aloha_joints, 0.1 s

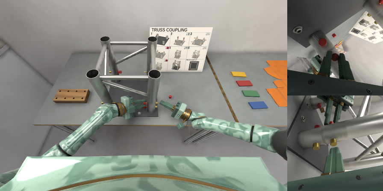R joints 34 45 -83 85 23 44 87, 421 -104 92, 51 86 0, 0 0 100, 0. L joints 9 23 -37 100 77 -35 81, 418 3 93, 44 -82 -36, 64 1 77, 17. Torso joints 392. Base. Head 0 57. Camera 118 -1 636, 54 0 -84, 0 -100 0
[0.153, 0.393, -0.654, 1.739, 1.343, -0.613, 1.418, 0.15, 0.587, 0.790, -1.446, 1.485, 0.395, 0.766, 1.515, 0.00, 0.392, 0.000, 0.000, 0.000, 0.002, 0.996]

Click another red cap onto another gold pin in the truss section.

[0.150, 0.402, -0.652, 1.742, 1.351, -0.612, 1.414, 0.27, 0.587, 0.790, -1.447, 1.484, 0.394, 0.767, 1.516, 0.00, 0.392, 0.000, 0.000, 0.000, 0.002, 0.995]
